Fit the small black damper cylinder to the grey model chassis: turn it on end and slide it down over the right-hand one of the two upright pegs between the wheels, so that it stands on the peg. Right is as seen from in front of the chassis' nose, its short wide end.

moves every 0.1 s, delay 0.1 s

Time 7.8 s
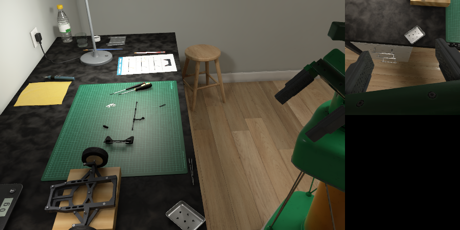C535 R555582362429570490473487595094e602499426

hold
R497500503501501500500
R493501507501502500500
R485503514503503501500
R476506522507504502500
R469508529511502502500
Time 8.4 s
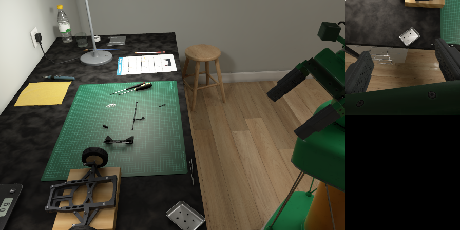C535 R550583367428570495477483596094e601499426

R464509534515498502500
R461511536520492502500e497499499
R461512536524486501500e500498496
R463513534527480500500
R464513533530476499500
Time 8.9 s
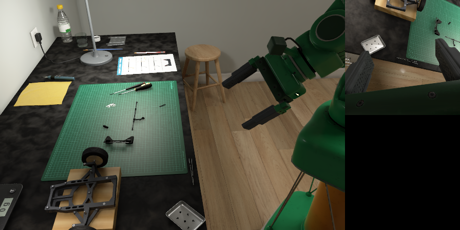C535 R530590385425566509466450580094e598499425

R465514532531473497500
R466515531531472496500e499500483
R467516531531472495500e497502476
R467517531530471494497e493506473
R467516530529470493500e486509479
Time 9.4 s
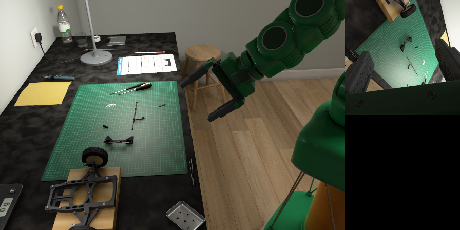C535 R511598401424565510437424516094e597500417

R469518531529470492497e476510493
R469519529527469492500
R468519528526468492494
R468518528525467493500
R470520527524465494493
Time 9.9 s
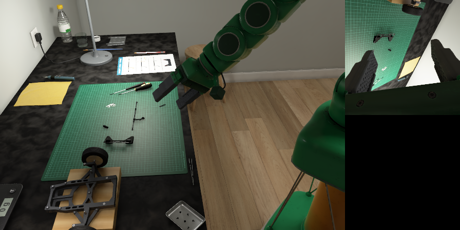C535 R493607417430571504440444443082e582505416

R470519526522464495500
R469518526521463496494
R470520525521462496500
R471519524521461497494
R472520524521460499500
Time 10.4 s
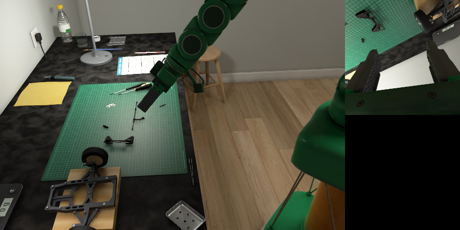C535 R475619432440579490498486401063e557514446

R473520524520459500494
R473519523520458500500
R473519522521458501496
R476519521522458501500
R477519521522457501494
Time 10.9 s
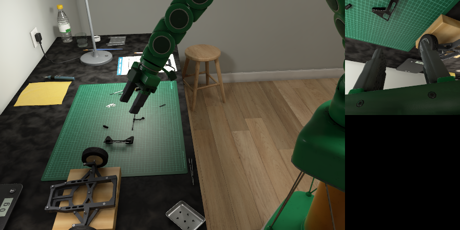C535 R462629444451585481562519424053e545525466

R478518521522458500500
R481519520522460499500
R482517518521461499497
R482515517521461498500
R482516517521461496500
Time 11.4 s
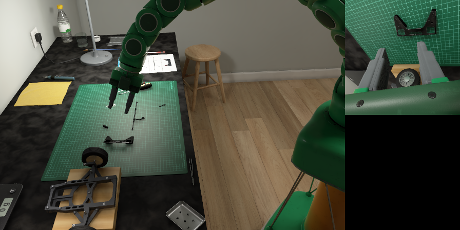C535 R451638455467593483594533498044e533541469

R483515517520463495500
R483517517519464495500
R482518519518467494500
R481518520516470494500
R481521519514474495500
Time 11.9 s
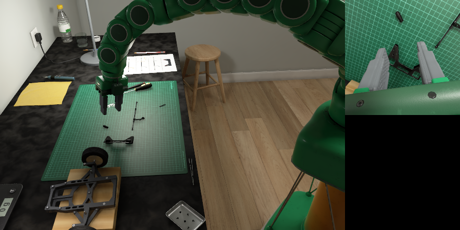C535 R442648466483599500575513565044e516551456

R477522519510480497500
R479522517506487499500
R485517512503493501500
R491510506
R496504501501499501500
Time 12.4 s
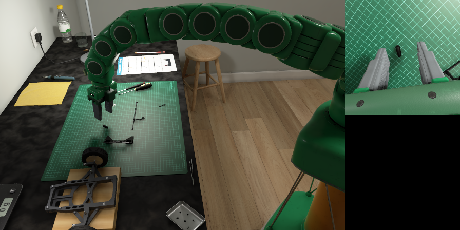C535 R432658474486599509555500584044e504567453

R499501500
hold
hold
R497501498499500499500
R495503497498500497482
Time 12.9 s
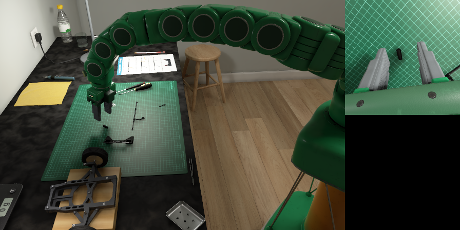C535 R432658475485599509554500584044e503568453

R496507497496500494500
R498510497494499491500e483532508
R499515497494499491500e484535511
R499519496496499495500
R500520498498500498500
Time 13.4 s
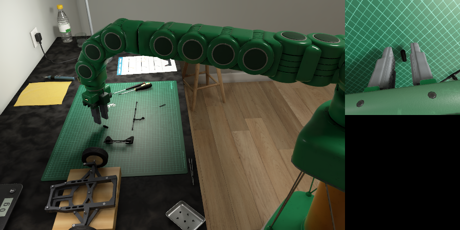C535 R430664473498600501553500585026e496581455

R501513500499500499500
R501506501
R500502500
hold
hold
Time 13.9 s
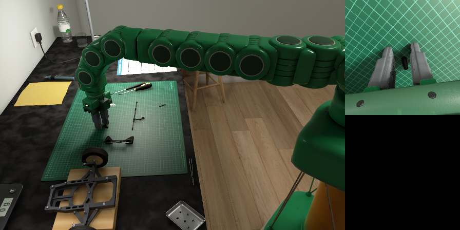C535 R430669472499600500553500585026e495587457

R501501500500500500495
R501501499500500500489
hold
hold
hold
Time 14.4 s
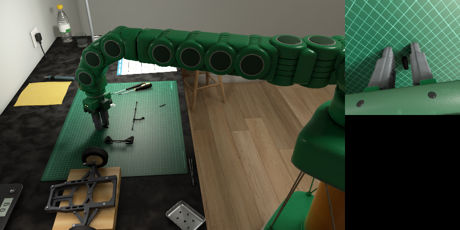C535 R430669472499600500553500585026e495587456

hold
hold
R501500500500500500485
hold
R500499500
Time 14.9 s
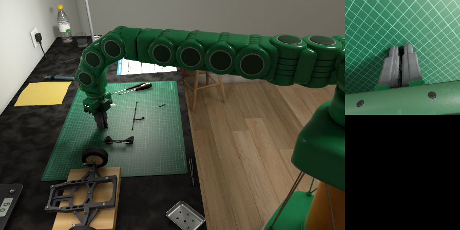C535 R431669472499600500553500585008e495586456

hold
hold
hold
R501495499
R503488497
R505478492500499501500
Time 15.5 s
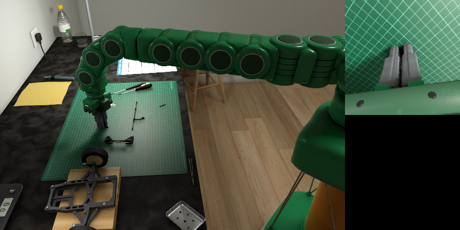C535 R431668472499600500553500585008e496583456

R505469487499499502500e510463492
R505471484499497505500e514463490
R504476483499495507500e517463493
R504481482498494508500e518464497
R502479482498494510500
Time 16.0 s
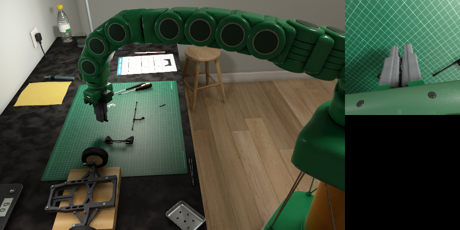C535 R433656465492600499549505587008e501567453

R502481481498493512500
R502483479498491513500e525473503
R502484478498490514500e527480503
R502485475499490515500e528482505
R501482472500490518500e529482507
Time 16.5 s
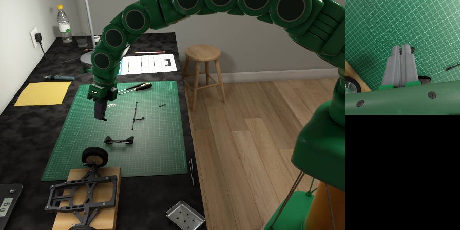C535 R434647455470595493533517593004e514551454

R502484469500489519500e529487509
R502484465501489521500e528492510
R501483464502489521500e522494507
R501487471501491517500e513494502
R500490481500494513500e505493498
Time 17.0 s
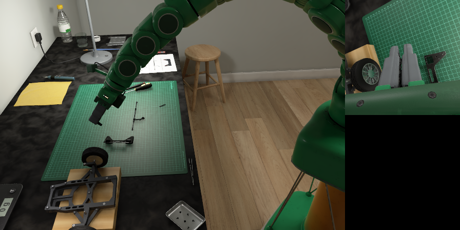C535 R435638438441579487507521597007e528544456

R500493486500495510500
R501494485501496509500
R501495487501496509500
R502498487501496509500
R501498487502496510500
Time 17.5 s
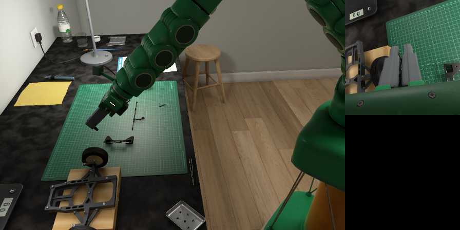C535 R435634428428567483494519598007e529539449

R500497487502497510500e502503467
R501497486502497510500e503506468
R501497485502496511500
R500496481503496514500
R501497476505496517500
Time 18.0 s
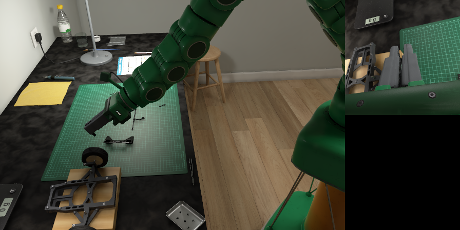C535 R436632419418553480484513598007e530541433

R502498472506495520500
R502498468507495524500e506540453
R503499464508496526500
R505506465507498521500e508548450
R506512469505499514500e511545454
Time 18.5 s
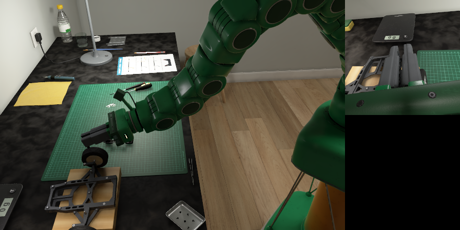C535 R437630403405521476475494597007e534558408

R505512477502499508500e510533468
R503510487e507520482
R502507495500500500500
hold
hold
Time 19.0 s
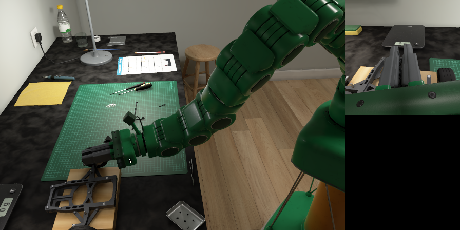C535 R439635392403509476475487596007e538572394

R500501500
hold
hold
R499502502500500499500
R499504503e503504499
R499508504501500497500e505507497
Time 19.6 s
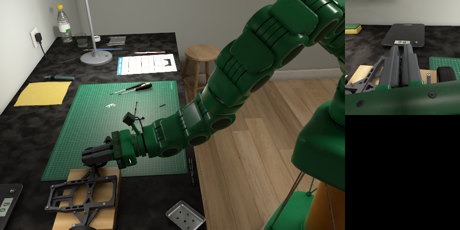C535 R439636393403510476475487596007e538572394

R500512504501501496500e504507498
R500512503500501497500e503507499
R501510502500500498500e503509498
R500507502e504508498
R500504500e504507498
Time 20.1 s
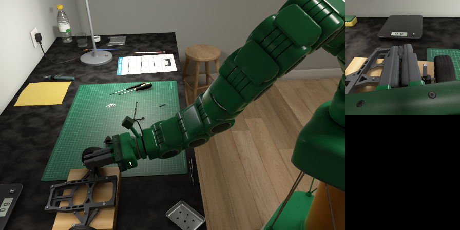C535 R439642395404515477475487596007e540577393

hold
hold
hold
R501500499500500501500
R501500499500500502500
R501500500499500502500
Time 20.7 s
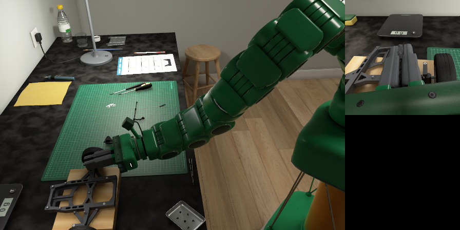C535 R439643394404515477475487596007e541579392

R501500500499500502500
hold
hold
hold
hold
R500501500
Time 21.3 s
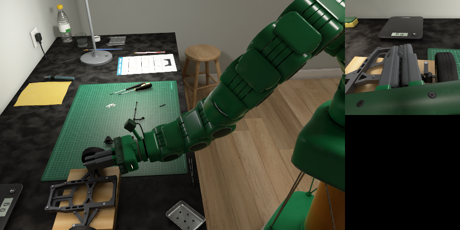C535 R440643394404512477475487596007e540580392

hold
R500502501
hold
hold
hold
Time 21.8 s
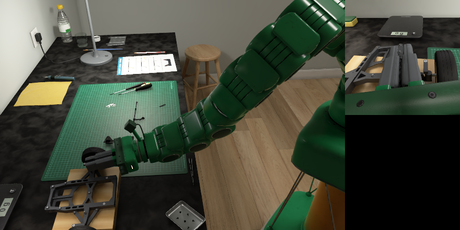C535 R440644395404512477475487596007e540581392

hold
R500501500
R500502500
R501503501
R501504501
R500504500
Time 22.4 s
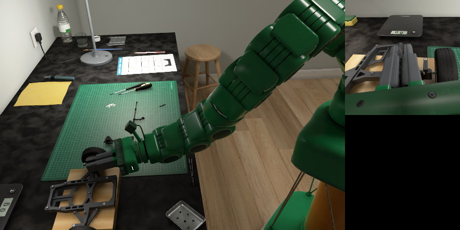C535 R440645395404512477475487596007e540582393

R500503500
hold
hold
R500500500500499500510
R500500500500499500506
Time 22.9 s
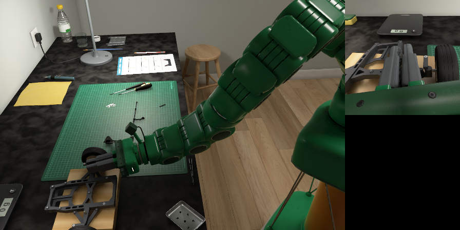C535 R440646395404512476475487596008e540583393

R500499500500500500500
hold
hold
hold
hold
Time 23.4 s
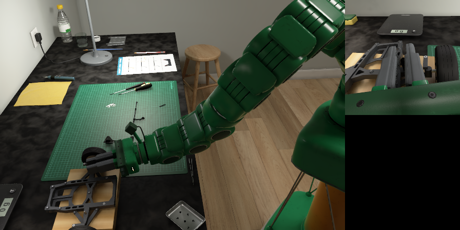C535 R440646395404512476475487596013e540583393

R500497499
R500494499
R501487499
R502480499500500500540
R506471500500500500540
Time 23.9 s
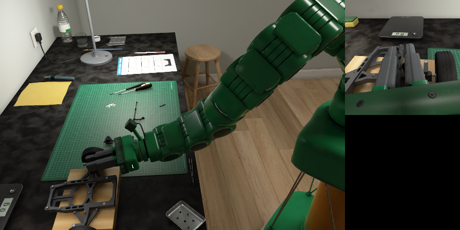C535 R440642394404512476474487596013e541581392

R512466503500501500540
R517467506500501500531
R519471507e518476493
R515480506e513482496
R510488505
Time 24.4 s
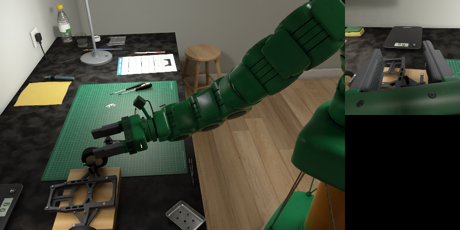C535 R448626396404512476474488596060e550569388

R505494502
hold
hold
hold
hold
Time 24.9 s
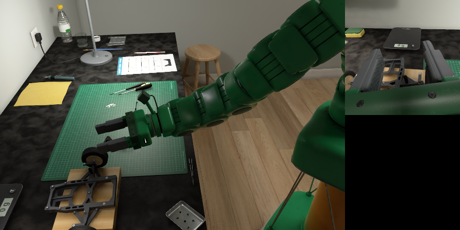C535 R450623397404512476475487596060e552566387

hold
hold
hold
hold
hold
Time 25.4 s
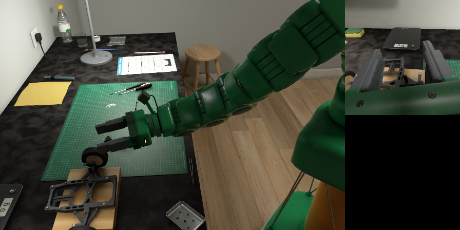C535 R450624397404512476475487596060e552566387

done
